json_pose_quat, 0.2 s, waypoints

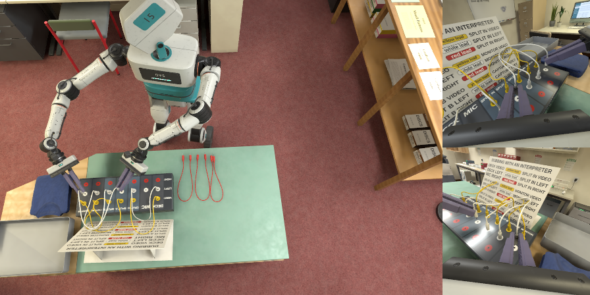R 738 -286 112, 64 59 -50, 68 -73 0, 11. L 692 -104 113, 76 -42 -50, -49 -87 0, 11. Base. Camera 962 401 1507, -37 -3 -93, -15 99 2
{"right": {"position": [0.738, -0.286, 0.112], "rotation": [0.184, -0.805, -0.316, -0.467], "gripper": 0.011}, "left": {"position": [0.692, -0.104, 0.113], "rotation": [0.126, 0.838, -0.218, 0.483], "gripper": 0.011}, "base": [0.000, 0.000, 0.000]}

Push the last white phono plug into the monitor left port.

{"right": {"position": [0.738, -0.287, 0.105], "gripper": 0.000}, "left": {"position": [0.692, -0.104, 0.105], "rotation": [0.127, 0.834, -0.217, 0.491], "gripper": 0.000}}
